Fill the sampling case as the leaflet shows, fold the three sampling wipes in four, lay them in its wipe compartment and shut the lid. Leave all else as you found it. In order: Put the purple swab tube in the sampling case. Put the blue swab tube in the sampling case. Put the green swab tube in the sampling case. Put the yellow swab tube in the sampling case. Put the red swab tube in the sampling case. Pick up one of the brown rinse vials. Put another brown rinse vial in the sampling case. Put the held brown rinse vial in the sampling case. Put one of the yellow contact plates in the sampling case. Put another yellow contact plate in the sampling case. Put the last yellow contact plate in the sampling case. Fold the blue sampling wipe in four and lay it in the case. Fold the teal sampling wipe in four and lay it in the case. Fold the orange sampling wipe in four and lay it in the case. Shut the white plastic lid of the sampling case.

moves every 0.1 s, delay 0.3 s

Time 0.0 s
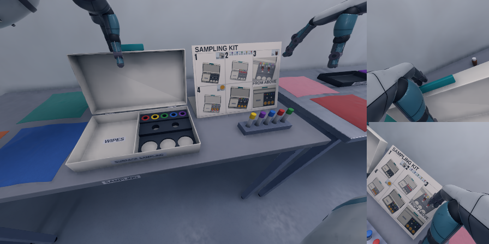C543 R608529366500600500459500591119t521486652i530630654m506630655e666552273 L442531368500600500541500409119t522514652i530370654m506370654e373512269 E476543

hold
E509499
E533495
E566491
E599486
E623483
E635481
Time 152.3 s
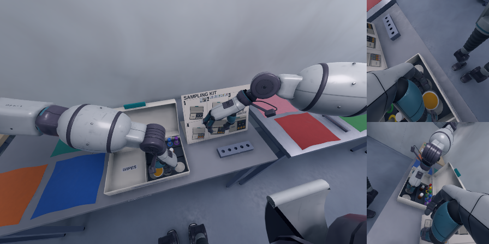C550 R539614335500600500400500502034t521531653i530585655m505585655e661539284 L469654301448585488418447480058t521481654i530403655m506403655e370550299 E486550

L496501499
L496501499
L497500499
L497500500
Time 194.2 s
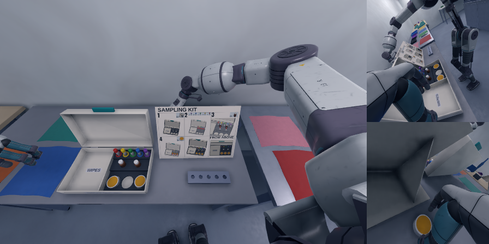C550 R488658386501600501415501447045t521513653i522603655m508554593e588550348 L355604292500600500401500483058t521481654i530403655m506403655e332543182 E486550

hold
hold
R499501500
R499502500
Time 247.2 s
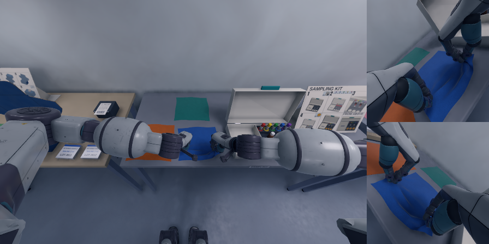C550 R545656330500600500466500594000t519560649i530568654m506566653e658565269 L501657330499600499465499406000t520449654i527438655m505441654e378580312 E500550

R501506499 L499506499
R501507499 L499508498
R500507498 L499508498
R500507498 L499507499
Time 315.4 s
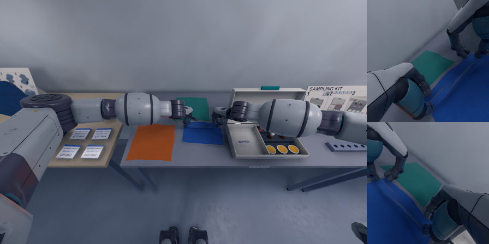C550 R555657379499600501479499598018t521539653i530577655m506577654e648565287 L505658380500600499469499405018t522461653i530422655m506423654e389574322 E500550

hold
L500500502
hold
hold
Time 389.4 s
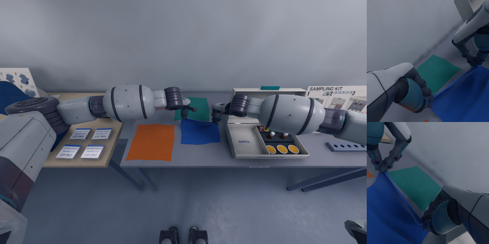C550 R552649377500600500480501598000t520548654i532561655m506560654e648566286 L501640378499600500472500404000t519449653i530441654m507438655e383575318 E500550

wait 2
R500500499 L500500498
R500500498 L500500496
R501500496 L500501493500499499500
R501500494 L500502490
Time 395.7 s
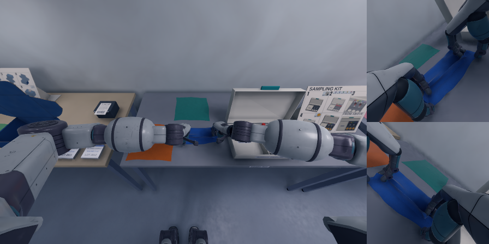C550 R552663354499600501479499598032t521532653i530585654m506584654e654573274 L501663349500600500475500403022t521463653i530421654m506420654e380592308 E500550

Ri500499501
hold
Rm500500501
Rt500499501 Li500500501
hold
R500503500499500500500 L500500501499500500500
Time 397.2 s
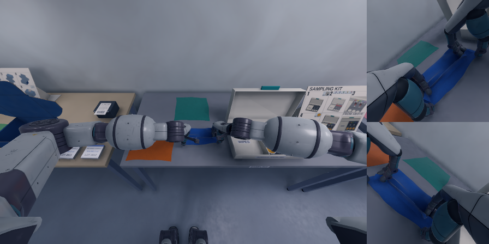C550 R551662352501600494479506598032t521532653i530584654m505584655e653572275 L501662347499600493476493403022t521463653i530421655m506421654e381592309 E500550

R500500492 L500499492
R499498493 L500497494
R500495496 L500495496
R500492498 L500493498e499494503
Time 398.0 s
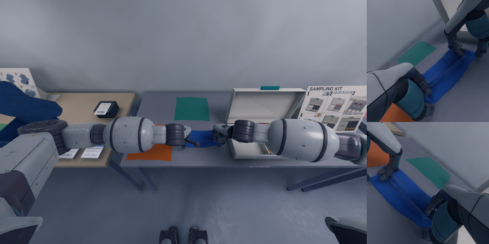C550 R552660346502600493479507598032t521532653i530584655m505585654e655571273 L501659341498600494476494403022t521463653i530421654m506421654e380591309 E500550

R500494499 L500494499
R500495499 L500496499
L500497499
R499498500
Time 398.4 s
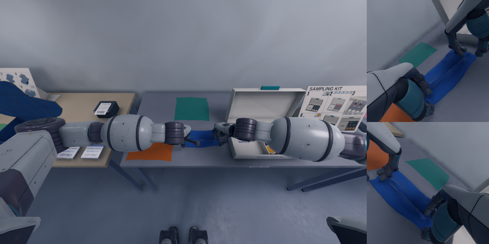C550 R552656346502600493479507598032t521532653i530584655m506585654e656569272 L501656341499600494476494403022t521463653i530421654m506421654e379590309 E500550

hold
L500500500
hold
hold
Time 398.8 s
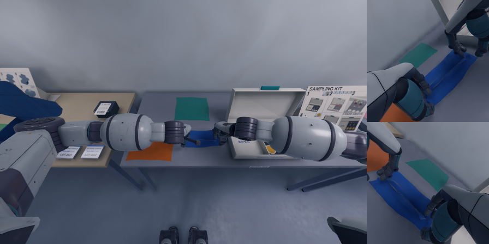C550 R552655346502600493479507598032t521532653i530584655m506585654e656569272 L501655341498600494476493403022t521463653i530421654m506421654e379589309 E500550

R500500500500498500500t500496500i500503499m500503500 L499499500t500504500i500496500m500496500
R500499501501496500500t500495500i500505499m500505500 L497497500t500507500i500493500m500493500
R500499502501492501500i500505500 L495494501501500500500t500510500i500491500m500491500
R500498503501489501500 L492492501501499500500
R499497504501486501500e504490498 L489489501501499499500
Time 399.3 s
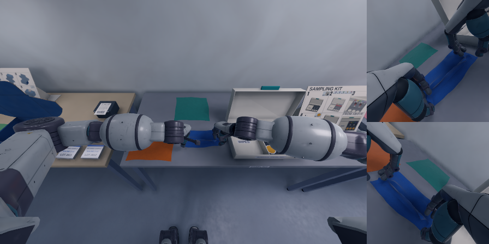C550 R551655346502600494476507597038t521529653i530586654m506587654e656569272 L500654340498600494476493403028t521466653i530418654m506417654e379589309 E500550

R499497504501483501500e504488499 L487487502502499499500
R499498504502482501500e503489499 L485484503503499500500
R499498504502482502500 L482483503502498500500
R500497505501482502500 L480484503502498500500e481485491
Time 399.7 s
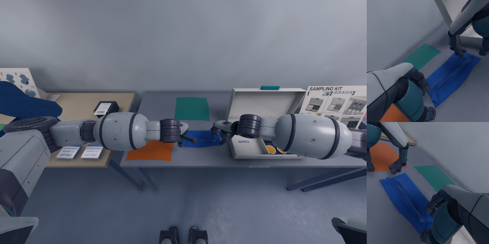C550 R551654347502600496456505590042t521527653i530590655m506590654e658565271 L496649341499600496477496403041t521473653i530411654m506411654e374586307 E500550

R500498505500482501500 L478488503e480486489
R499499505501483501500 L476491505501499500500e479487486
R499501504501483501500 L475494506501498499500e479489484
R500501505500482501500 L474496506e480489483
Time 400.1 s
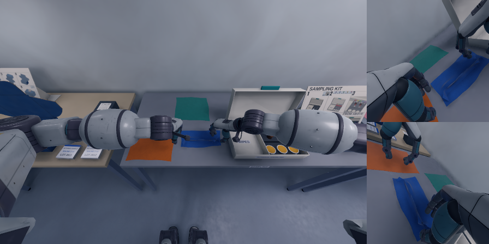C550 R551652350501600499433502574042t521527653i530590655m506590654e658561271 L487643343499600499479499402042t521473653i530411654m506411654e366581303 E500550

R501501504500482501500 L474497506500498500500
R501501505500482501500 L474496506
R501502505500482500500 L475497505500499500500
R500503505500482500500 L475498505500498500500
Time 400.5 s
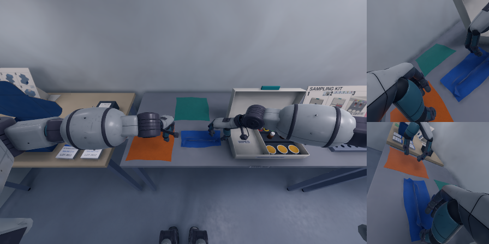C550 R551653351500600501416500554042t521527653i530590655m506590654e657557274 L476640345500600500482500402042t521473653i530411654m506411654e358576295 E500550

R500504505499482500500 L475498506
R500504505499482500500 L477498505500499500500e486488485
R501503505500483500500 L480498505500499500500
R500503504500484500500 L484498504500499500500
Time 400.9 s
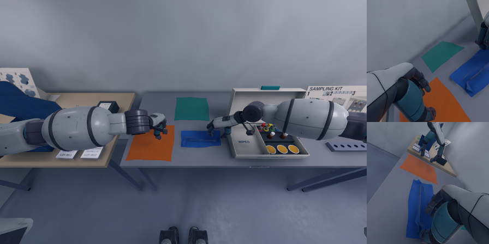C550 R551654353500600501404499529042t521527653i530590655m506590654e655558279 L465639348500600500484500401042t521473653i530411654m506411654e350572287 E500550

R500503504500487500500 L487498503
R500502502500491500500e494501509 L492498502500499500500
R500501501500494500500 L495499501
R501500501
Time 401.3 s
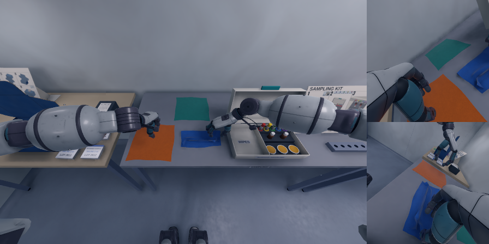C550 R551655355499600501400499506042t521527653i530590655m506590654e652561283 L458638349500600500485500401042t521473653i530411654m506411654e346568282 E500550

hold
hold
hold
R499501501t500498500i500501500m500501500
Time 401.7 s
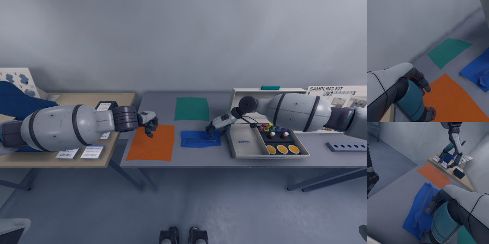C550 R551655355499600501400499500042t521527653i530590655m506590654e651561285 L457638350500600500486500401042t521473653i530411654m506411654e345568281 E500550

R498502501
R497504502499500500500
R497506503
R495507505
R495507505
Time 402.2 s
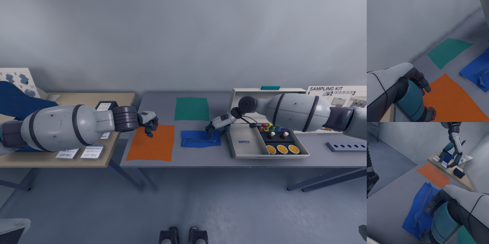C550 R550656356499600500400499500045t521525653i530590655m506591654e650561286 L457638350500600500486500401042t521473653i530411654m506411654e345568281 E500550

R496507503
R498507502
R499506501
hold
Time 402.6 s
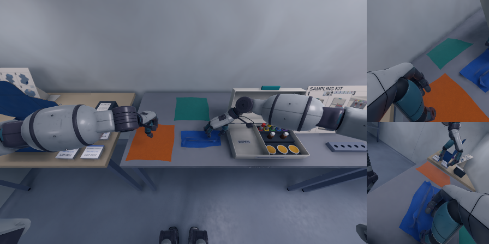C550 R548659358499600500400499500045t521525653i530591655m506591654e648563288 L457638350500600500486500401042t521473653i530411654m506411654e345568281 E500550

R500501500
hold
hold
R500501500
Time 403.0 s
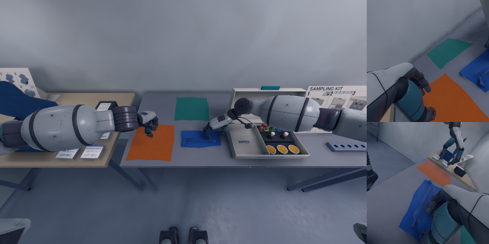C550 R548661358499600500400499500045t521525653i530591655m506591654e647564288 L457638350500600500486500401042t521473653i530411654m506411654e345568281 E500550

R500502500
R500503500
R500503500
R500503500
R500503500
R500503500
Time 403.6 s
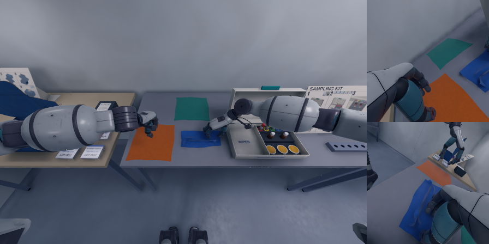C550 R548662358499600500400499500045t521525653i530591655m506591654e647565288 L457638350500600500486500401042t521473653i530411654m506411654e345568281 E500550

R500504500
hold
Rt501500501
hold
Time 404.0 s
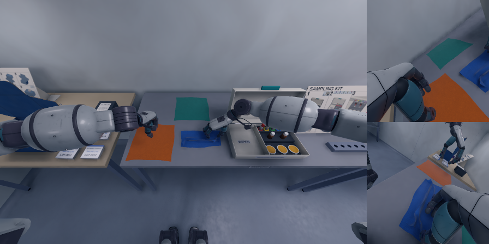C550 R548662358499600500400499500045t521525653i530590655m506591654e647565289 L457638350500600500486500401042t521473653i530411654m506411654e345568281 E500550

Rt501501501i500501500
hold
hold
R501503500499500500500
hold
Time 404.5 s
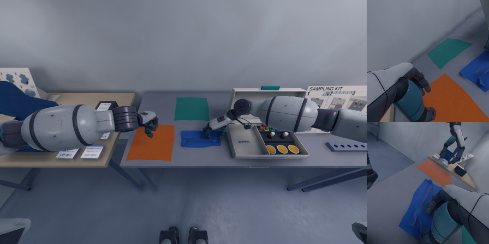C550 R548662358500600500400500500045t521525654i530591655m506591654e647565289 L457638350500600500486500401042t521473653i530411654m506411654e345568281 E500550

R500503500500499499500
R500503499
R500503499500500500500t500500499
Rm499501500
hold
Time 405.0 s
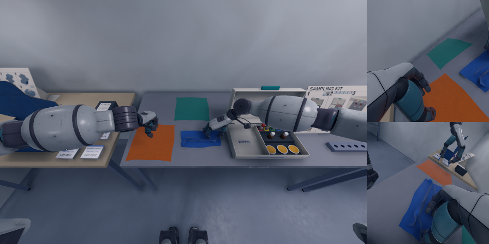C550 R548662358501600500400501500045t522526654i530591654m506590654e647565290 L457638350500600500486500401042t521473653i530411654m506411654e345568281 E500550

R501503500
hold
hold
Rt500499500
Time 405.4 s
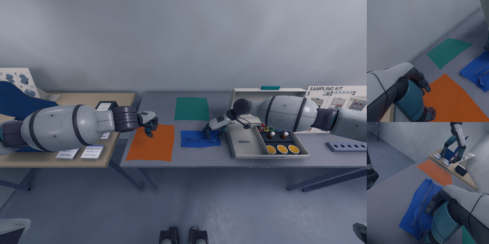C550 R548662358500600500400500500045t522526653i530590654m505591654e647565289 L457638350500600500486500401042t521473653i530411654m506411654e345568281 E500550

R501504500500500501500
Rm501500501
R501503499
Rt499499501
hold
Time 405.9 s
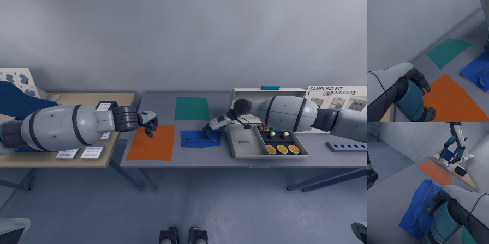C550 R548662358499600500400499500045t522525653i530591654m505591654e647565289 L457638350500600500486500401042t521473653i530411654m506411654e345568281 E500550

hold
hold
R501504500
hold
Rm499501500
hold
hold
R501503500500500499500m500501500
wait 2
